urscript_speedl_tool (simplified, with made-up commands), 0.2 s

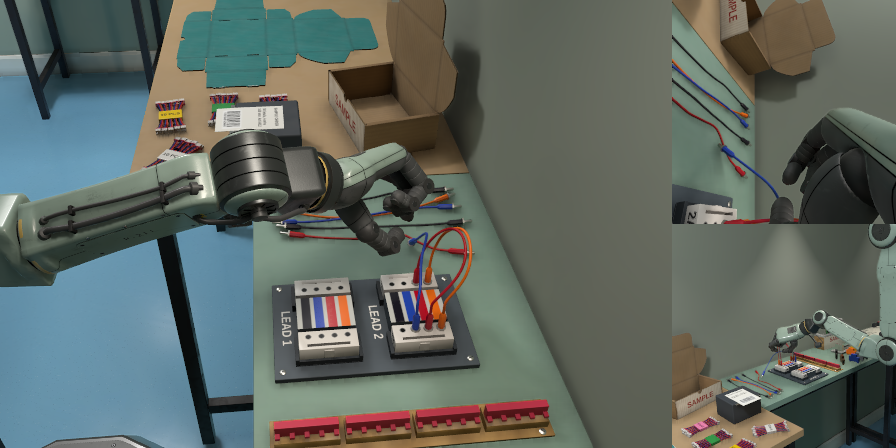R 96 522 624, 63 78 -5, 37 -25 89, 7, tips 22 38 129, 24 75 131, 8 53 89, -13 49 79. Base. Camera 633, 0 64 77, 100 -1 0

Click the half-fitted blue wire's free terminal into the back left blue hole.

speedl(in_tool([0.042, 0.088, 0.029, 0.22, 0.33, 0.62]), a=5)
rq_move(239)
set_thumb([0.000, 0.000, 0.000])
set_index([0.000, 0.000, 0.000])
set_middle([0.000, 0.000, 0.000])
set_ring([0.000, 0.000, 0.000])
set_base([0.000, 0.000, 0.00])
